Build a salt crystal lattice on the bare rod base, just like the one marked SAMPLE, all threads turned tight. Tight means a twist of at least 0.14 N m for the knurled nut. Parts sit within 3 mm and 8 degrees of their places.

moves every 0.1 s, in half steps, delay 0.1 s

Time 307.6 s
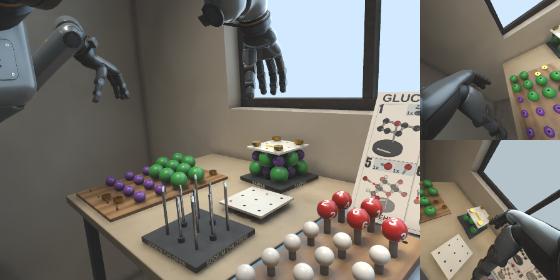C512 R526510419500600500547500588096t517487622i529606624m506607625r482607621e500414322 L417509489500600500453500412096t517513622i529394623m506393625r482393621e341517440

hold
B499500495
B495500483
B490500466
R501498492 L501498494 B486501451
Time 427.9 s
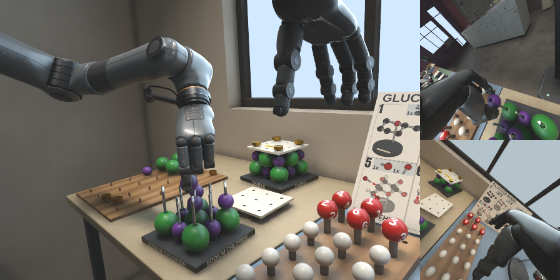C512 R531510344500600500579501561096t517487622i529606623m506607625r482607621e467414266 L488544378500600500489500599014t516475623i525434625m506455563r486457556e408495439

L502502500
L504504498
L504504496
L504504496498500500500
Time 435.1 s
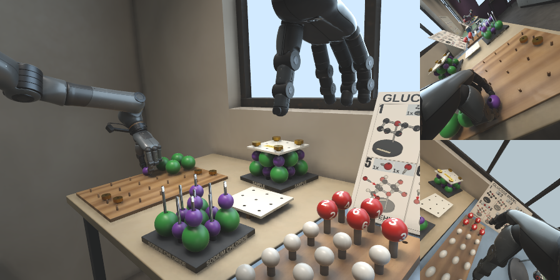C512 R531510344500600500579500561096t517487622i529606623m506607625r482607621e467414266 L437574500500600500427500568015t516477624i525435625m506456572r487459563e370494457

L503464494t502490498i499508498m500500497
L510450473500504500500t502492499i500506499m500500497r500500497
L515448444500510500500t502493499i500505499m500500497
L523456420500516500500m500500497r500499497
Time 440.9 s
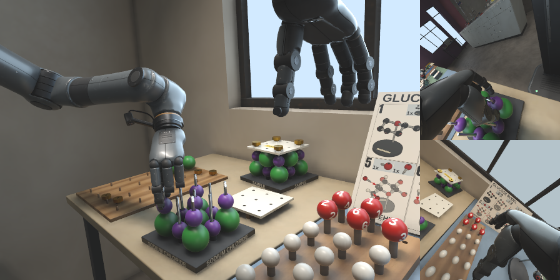C512 R531510344500600500579501561096t517487622i529606623m506607625r482607621e467414266 L472555393500600500489500599022t517480624i526427625m506456573r487459565e390500448

L494438549500492502500r500500501
L493464555500482502500t500501500
L493486561500472500500t500506500i501494500
L494500567500466500500t500509500i501491500
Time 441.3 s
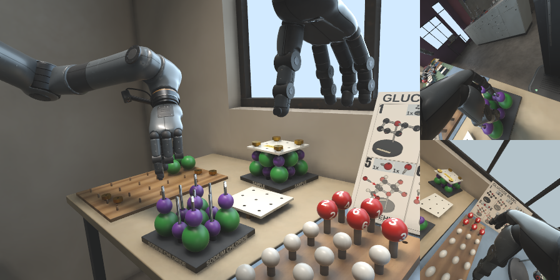C512 R531510344500600500579501561096t517487622i529606623m506607625r482607621e467414266 L471545404500600501480499598022t517480624i526427625m506456574r487460566e386494453

L493510579500462500500t500508500
L490514593500462500500
L489516601500462500500
L489518603500462500500
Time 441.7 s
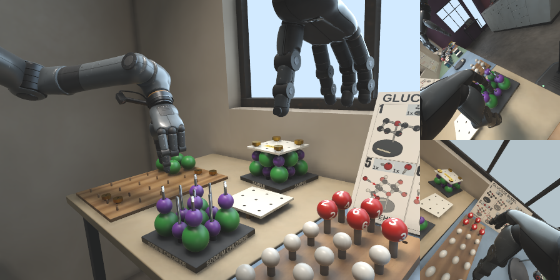C512 R531510344500600500579501561096t517487622i529606623m506607625r482607621e467414266 L469547422500600501454499589035t517489624i527419625m506456574r487459566e375493457

L489518603500462500500
L491518603500462500500
L491516603500462500500e470488507
L489516601500464500500e474488506
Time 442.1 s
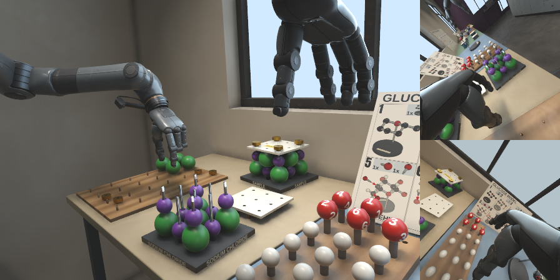C512 R531510344500600500579500561096t517487622i529606623m506607625r482607621e467414266 L467550444500600500431500572035t517489624i527418625m506456574r487459566e365492458

L489518603500464500500
L489518603502462500500
L489516603502462500500
L489516601502462500500
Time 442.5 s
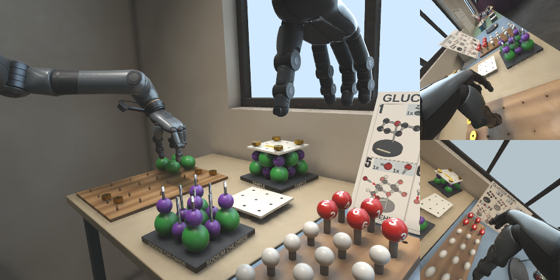C512 R531510344500600500579500561096t517487622i529606623m506607625r482607621e467414266 L464554466500600500414500550035t517489624i527418625m506456574r487459566e361490459

L491518601500462500500
L491516603500462500500
L490516595502464500500
L491514583502466500500
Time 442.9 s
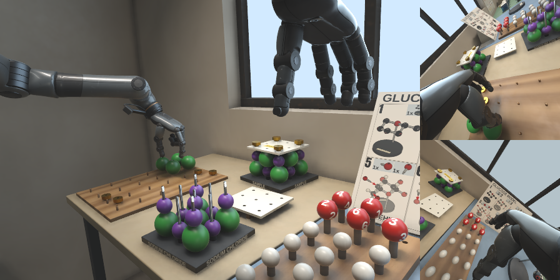C512 R531510344500600500579500561096t517487622i529606623m506607625r482607621e467414266 L462558488499600499403500524035t517489624i527418625m506456574r487459566e361491459

L495520559502476500500
L497524534
L499520514502498500500
L500508504
